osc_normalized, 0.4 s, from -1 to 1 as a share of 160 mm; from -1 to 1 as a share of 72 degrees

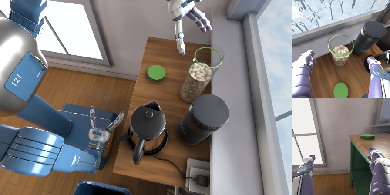R 439 -3 13, 0 100 -3, 100 0 0, 126, tips 0 -76 146, 12 74 146, -12 74 147. L 760 210 326, 60 -35 -72, -50 -87 0, 126, tips 0 75 145, 12 -74 147, -12 -74 147. Camera 676 -246 722, -8 45 -89, 98 19 0

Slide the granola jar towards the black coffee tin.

[0.000, 0.000, 0.000, 0.000, 0.000, 0.000, -1.00, 0.000, 0.000, 0.000, 0.000, 0.000, 0.000, 0.000, 0.000, 0.000, -0.116, 0.068, 0.142, -0.002, -0.003, -0.001, -1.00, 0.000, 0.000, 0.000, 0.000, 0.000, 0.000, 0.000, 0.000, 0.000]
